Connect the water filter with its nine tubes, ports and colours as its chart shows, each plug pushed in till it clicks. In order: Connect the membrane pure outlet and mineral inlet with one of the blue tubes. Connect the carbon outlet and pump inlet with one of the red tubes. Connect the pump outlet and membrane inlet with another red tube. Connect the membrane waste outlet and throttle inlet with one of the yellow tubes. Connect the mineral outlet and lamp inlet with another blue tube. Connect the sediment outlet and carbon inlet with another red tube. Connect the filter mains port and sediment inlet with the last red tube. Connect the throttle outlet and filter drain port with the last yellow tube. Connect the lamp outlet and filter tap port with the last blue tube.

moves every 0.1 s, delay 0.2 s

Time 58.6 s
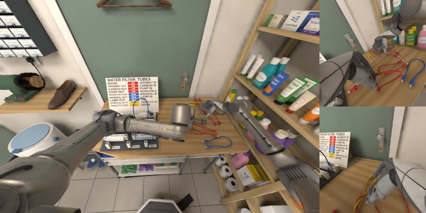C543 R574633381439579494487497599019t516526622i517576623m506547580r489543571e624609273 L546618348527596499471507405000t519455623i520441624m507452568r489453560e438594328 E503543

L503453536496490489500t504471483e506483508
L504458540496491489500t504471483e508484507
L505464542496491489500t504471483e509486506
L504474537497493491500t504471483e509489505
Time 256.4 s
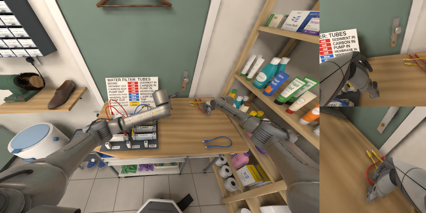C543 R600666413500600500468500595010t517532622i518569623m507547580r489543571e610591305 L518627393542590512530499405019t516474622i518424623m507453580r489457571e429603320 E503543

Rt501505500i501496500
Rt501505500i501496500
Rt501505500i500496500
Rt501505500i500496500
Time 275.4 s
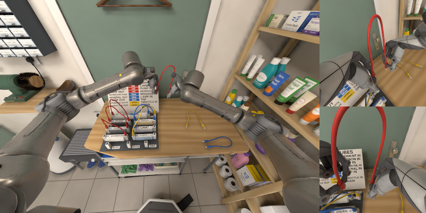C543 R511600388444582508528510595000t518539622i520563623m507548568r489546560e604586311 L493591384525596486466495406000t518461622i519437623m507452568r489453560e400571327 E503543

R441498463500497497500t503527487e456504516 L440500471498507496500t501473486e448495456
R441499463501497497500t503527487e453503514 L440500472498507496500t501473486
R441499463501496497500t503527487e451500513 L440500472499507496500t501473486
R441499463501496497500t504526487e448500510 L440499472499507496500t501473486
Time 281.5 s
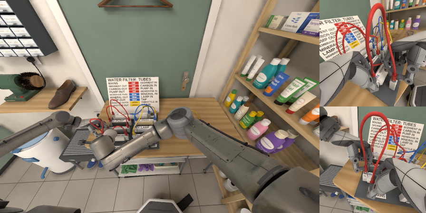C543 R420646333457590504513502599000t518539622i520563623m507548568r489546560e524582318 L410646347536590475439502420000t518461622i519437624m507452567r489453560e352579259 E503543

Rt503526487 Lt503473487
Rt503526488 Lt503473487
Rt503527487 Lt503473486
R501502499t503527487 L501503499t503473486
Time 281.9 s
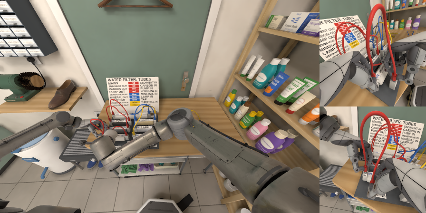C542 R420647333457590504513502599000t518539622i520563623m507548568r489546560e524583318 L410646347536590475440502420000t518461622i519437623m507452567r489453560e352579260 E503543

R501504499t503527487 L501505499t503473486
R501506500t503527487 L501507499t503473487
R501508500t503526487 L501507499t503473487
R501510500t503527488 L501509499t503473487
R501512500t503526488 L501511499t503473487
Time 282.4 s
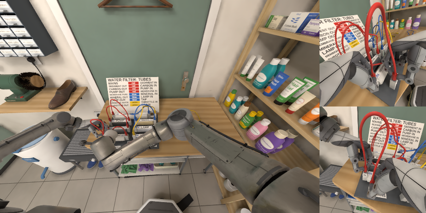C542 R420647334457590504513502599000t518539622i520563623m507548568r489546560e524583318 L410647347536590475440502420000t518461622i519437623m507452568r489453560e353580260 E503543

R500510500t503526488i504474484 L501510499t503473487
Rt503526488 Lt503473487
Rt503527488 L501506499t503472487
Rt503527488 Lt503472487
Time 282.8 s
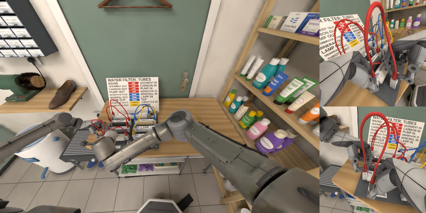C542 R419649334456590504513501599000t518539621i520563623m507548568r489546560e524585318 L409649348536590475440502420000t518461622i519437623m507452568r489453560e353582261 E503543

Rt503526488 Lt503473487
R500505500t502522491i503478487m500500501r500500501 L501504499t502478490i504521487m500500502r500501502
R500500500t500509497i501491495m500499506r500498505 L501500499t500494497i501506496m500501506r500503506
R500499499t499496501i499504500r500497508 L501499499t498509500i498491500m500501506r500501507
Rt499493501i499508501m500498509r500499506 Lt498513501i498487501m500502509r500502509
Rt499493501i498508501m499501509r500499506 Lt498514501i498486501m499499509r500501507
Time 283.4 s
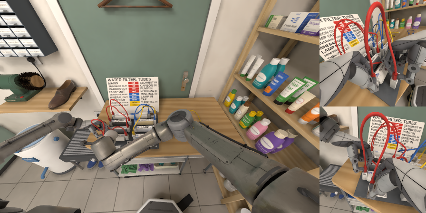C542 R420648334457590504513502599001t518538622i520563623m507547572r489545563e524584318 L410649347536590475440502420001t518462621i519437623m507453572r489455564e353581260 E503543

Ri498506501m499501508 Lt499507500i499493500m499499508r500501506
R502498499t500499500i498504500m500501503 Lm499498505r500500504
Lt500499500m500499503
R504495499i499500500m500500499 L501497500
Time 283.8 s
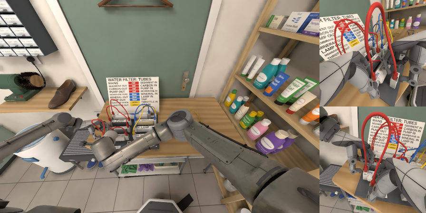C543 R420648333457590504513502599012t516531622i518572624m506547582r489543571e525584317 L410649347537590475440502420021t515475622i517423623m506453582r489457573e353581260 E503543

R507490499i499499500e503492505 L499494501r500500499
R514479498i499498500e510487510 L495487504i500501501
R521467497m500500499e517483514 L490480508m500500499r500500498
R521452497i499498500e516474516 L487470510r500500498
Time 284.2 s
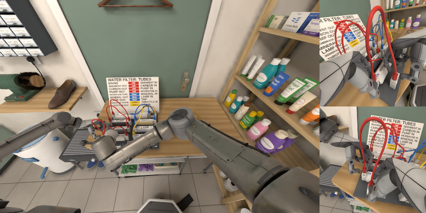C543 R422646333457590504513502599012t517532622i518572624m507547581r489543571e526583318 L410647347536589474439502421020t516474622i517423623m506452583r489456574e353580260 E503543

R515439499i499498500e509453518 L487462510m500500498
R518437505500501499500i499498499e512456516 L491454508
R527443514499502497500i500499499e522466514 L496448504i499499500m500500498
R542459524498503496500e538474514 L503445502
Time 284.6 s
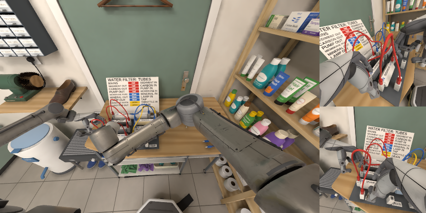C543 R429624333456590504513502599011t517532622i518571624m507547580r489543571e532571325 L405634351536590474439502421019t516474622i518425624m506453582r489456572e351575261 E503543

R554477531498503495500e546480512 L509444503
R562490535498503494500e553485509 L519450507500498500500
R563496536498504494500e552488505 L529459512500495501500
R562499536498504494500e550488502 L539471516500494501500
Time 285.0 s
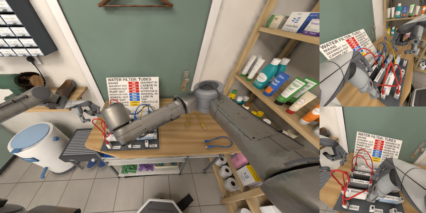C543 R447610344462592504517503598011t517532622i518570623m507547580r489543571e548559331 L407612353536590475440502420019t516474622i517424624m506453580r489456572e349562262 E503543

R561500536498504494500e549488499 L545482519500493500500
R561500535498504494500e547488496 L549492521500492500500
R562499535498504495500e547488493 L550497522500492500500
R562499535499504495500 L551499522501492500500
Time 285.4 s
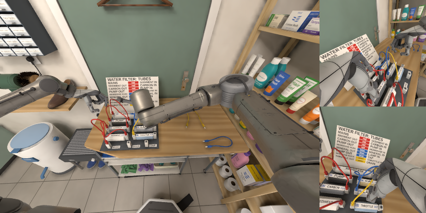C543 R473609359469595503523505597011t517532622i518570623m507547580r489543571e570553332 L423601361537590477447500415019t516474622i517424624m506453580r489456572e351559270 E503543

R562499535499504494500 L551500522501491501500
R561498535499504494500 L551499522501491501500
R561499534499504494500e531489490 L551500521501491500500
R562499535499504494500e529488490 L551501522501492500500
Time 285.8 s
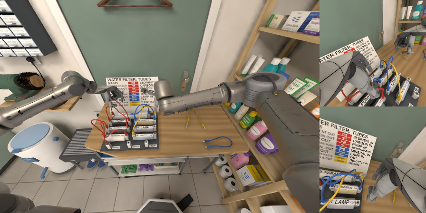C543 R499610374477597502529505596011t517532622i518570623m507547580r489543571e589549328 L443601371538590481458499409019t516474622i517424624m506453580r489456572e358567285 E503543

R562498535499504495500e526490489 L551500522501492500500
R562498535499504495500e521493490 L551500522500491500500e542521539
R562499535499505494500e517495491 L552500522500491500500e545523537
R561499534500505494500e513497493 L551501522501492500500e547519536
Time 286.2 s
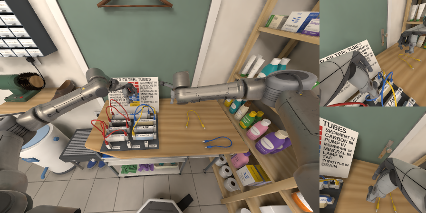C543 R525611389485599501534505594011t517532622i518570623m507547580r489543571e602546323 L464602380540590486469499405019t516474622i517424624m506453580r489456572e371576301 E503543

R561498535500504494500e511498494 L550500522501492500500
R560501534500504494500e507500496 L550501521500491500500
R560503534500504495500e502503499 L550502521500491500500
R554516530500504495500e498512502 L548508520501492500500
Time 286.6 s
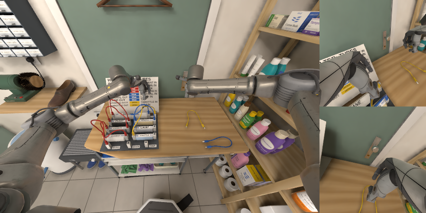C543 R551611404493600499540503592011t517532622i518570623m507547580r489543571e608543319 L485601390542590490481499402019t516474622i517424624m506453580r489456572e389582315 E503543

R546532526501503495500e492522505 L544516519501493500500
R529548517501502497500 L536527516500494500500
R514557508 L527536512500495500500
R503560501 L516540506501497500500
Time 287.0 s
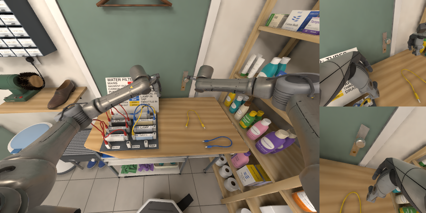C543 R573619417499600499545502589011t517532622i518570623m507547580r489543571e608546319 L505605399543590494491498400019t516474622i517424624m506453580r489456572e408585325 E503543

R499557499502500499500e483538503 L508539502
R497545498 L502533499
R497531498 L500522499
R497517498 L500513499
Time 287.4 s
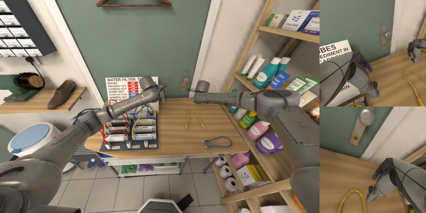C543 R576644419500600499545501589011t517532622i518570623m507547580r489543571e604561319 L511621402543590496494498400019t516474622i517424624m506453580r489456572e418593324 E503543

hold
R498500498
hold
hold
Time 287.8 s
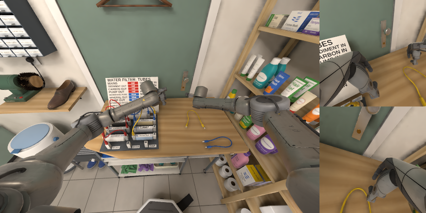C543 R576650419500600500545500589011t517532622i518570623m507547580r489543571e601567320 L512626403543590496495499400019t516474622i517424624m506453580r489456572e419596323 E503543

hold
hold
R497499498
L499499498
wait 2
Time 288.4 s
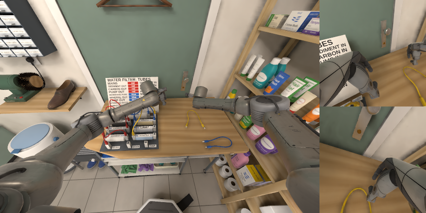C543 R575651418500600500545500589011t517532622i518570623m507547580r489543571e601567320 L511626403543590496495499400019t516474622i517424624m506453580r489456572e419596323 E503543

hold
R499506497500502500500
R498515495500503500500
R498523495500503500500
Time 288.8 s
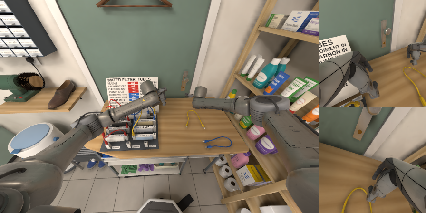C543 R575651418500600500545500589011t517532622i518570623m507547580r489543571e601567320 L511626402543590496495499400019t516474622i517424624m506453580r489456572e419596323 E503543

R500526496
R500525498500501500500e484518502
R501520499e484515503
R500512500
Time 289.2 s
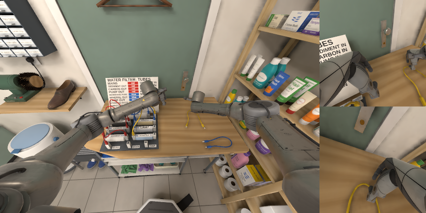C543 R575661417500600499548501587011t517532622i518570623m507547580r489543571e598574319 L511626403543590496495499400019t516474622i517424624m506453580r489456572e419596323 E503543

R500507500
R500503499
hold
Ri500500501
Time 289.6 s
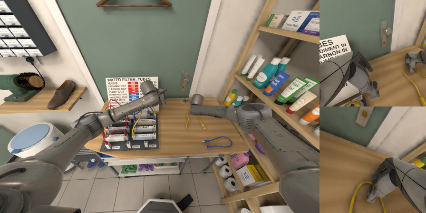C543 R575666418500600499549501587011t517532622i518570623m507547580r489543571e595578320 L511626402543590496495499400019t516474622i517424624m506453580r489456572e419596323 E503543

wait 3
Rt500504500i500497500
Rt501505500i501495500
Rt501505500
Rt501505500i501495500
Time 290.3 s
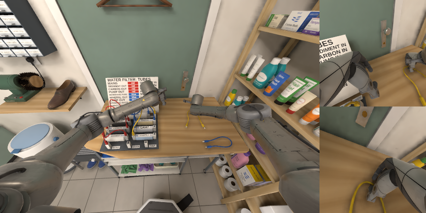C543 R575666418500600500549500587008t517534622i518569624m507547580r489543571e595578320 L511626403543590496495499400019t516474622i517424624m506453580r489456572e419596323 E503543

Rt501505500i500495500
Rt501505500
Rt501505500i500496500
Rt501505500i500496500
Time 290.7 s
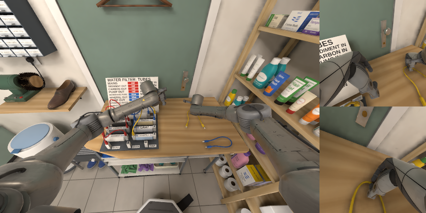C543 R575666418500600500549500587000t518540622i519562623m507547580r489543571e595578320 L511626403543590496495499400019t516474622i517424624m506453580r489456572e419596323 E503543

R499498498t501505500i501496500
Rt501505500i501495500
Rt501506499
R500500498t501503499i500498499
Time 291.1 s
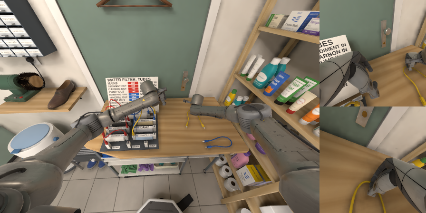C543 R575666418500600500549500587000t518544623i519560624m507547580r489543571e595578320 L511626403543590496495499400019t516474622i517424624m506453580r489456572e419596323 E503543

Rt502514494i502487493m500500498r500501499
R500500498t503524487i504478486m500500496r500500497
Rt504531482i506472480r500500497
Rt504530482m500500497r500500497
Rt504530482m500500497r500500497
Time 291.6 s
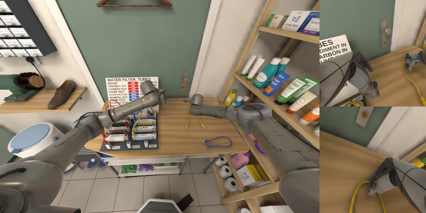C543 R575666418500600500549500587000t519545624i519559625m507547578r489544570e595578320 L511626403543590496495499400019t516474622i517424624m506453580r489456572e419596323 E503543

Rt504530482m500500497r500500497
Rt504530482m500500497r500500497
Rt504530482m500500497r500501497
Rt504530482m500500497r500501497
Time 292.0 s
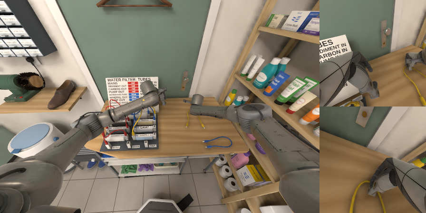C543 R575666418500600500549500587000t519545624i520559625m507547574r489543566e595578320 L511626403543590496495499400019t516474622i517424624m506453580r489456572e419596323 E503543

R500495498t504530482m500500497
R500488499t504530482m500501497r500501498
R497474498500498502500t504530482
R493458495500494505500t504530482r500501499
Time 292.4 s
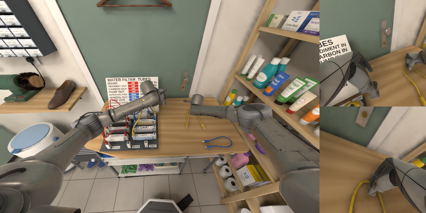C543 R575666418500600499549500587000t519545624i520559625m507547570r489544562e595577319 L511626403543590496495499400019t516474622i517424624m506453580r489456572e419596323 E503543

R491444493500490509500t504530482r500501499e528464497
R488438492499487511500t504530482e528459494
R486435492500486513500t504530482e527460491
R485435492500486513500t504530482e523464490
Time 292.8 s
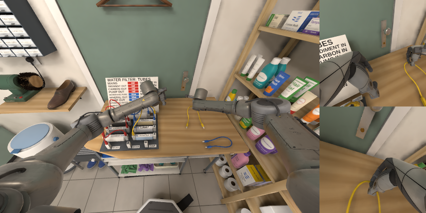C543 R572651416494600500542503591000t519545624i519559625m507548568r489546560e605567318 L511626402543590496495498400019t516474622i517424624m506453580r489456572e419596322 E503543

R484436491500486514500t504530482e519466490
R481437490501485514500t504530482e516468490 Le503499501
R478437489503485514500t504530482e513470490
R475439487503486514500t504530482
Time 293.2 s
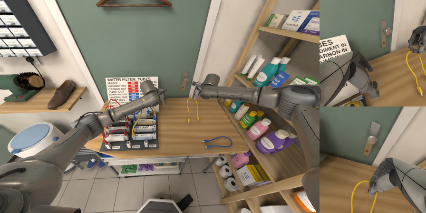C543 R566624413476597497522508597000t519545624i519559625m507548568r489546560e616551313 L511626403543590496495498400019t516474622i517424624m506453580r489456572e419596323 E503543

R472443485503486514500t504530482
R469449483504487514500t504530482
R471458485504489512500t504530482
R476471488503492509500t504530482
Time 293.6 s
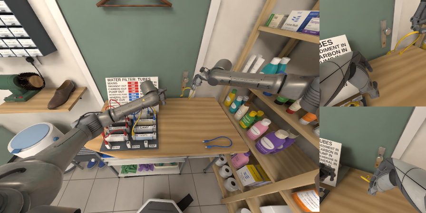C543 R555600408458591495500505600000t519546624i519560625m507548568r489546560e622540308 L511626403543590496495498400019t516474622i517424624m506453580r489456572e419596323 E503543

R485483492501495505500t504530481
R492492495t504530481
R497497498500499501500t504530481
Rt504530482
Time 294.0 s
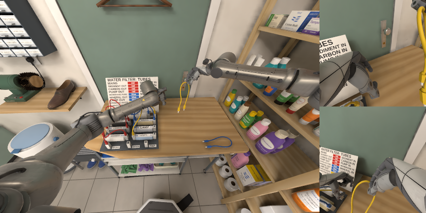C543 R545587404448585494488500599000t519546624i519560625m507548568r489546560e624538306 L511626403543590496495499400019t516474622i517424624m506453580r489456572e419596323 E503543

Rt504530482
Rt504530482
Rt504530481
Rt504530481
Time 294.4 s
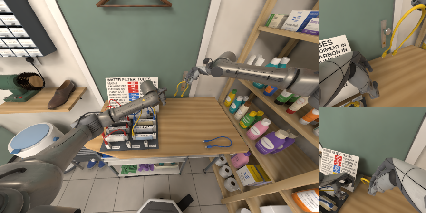C543 R545586403447585493487500599000t519546624i519560625m507548568r489546560e624538306 L511626403543590496495499400019t516474622i517424624m506453580r489456572e419596323 E503543

Rt504530482
Rt504530482
Rt504530482
Rt504530481
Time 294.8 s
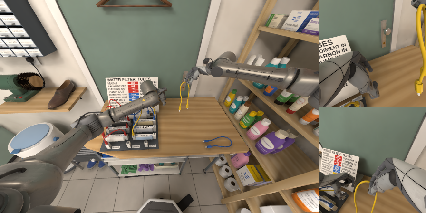C543 R545586403447585493487500599000t519546624i519560625m507548568r489546560e624538306 L511626403543590496495499400019t516474622i517424624m506453580r489456572e419596323 E503543

Rt504530481
Rt504530482
Rt504530482
Rt504530482
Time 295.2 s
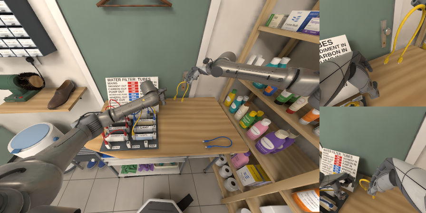C543 R545586403447585493487500599000t519546624i519560625m507548568r489546560e624538306 L511626403543590496495499400019t516474622i517424624m506453580r489456572e419596323 E503543

Rt504530481
Rt504530481
Rt504530482
Rt504530482
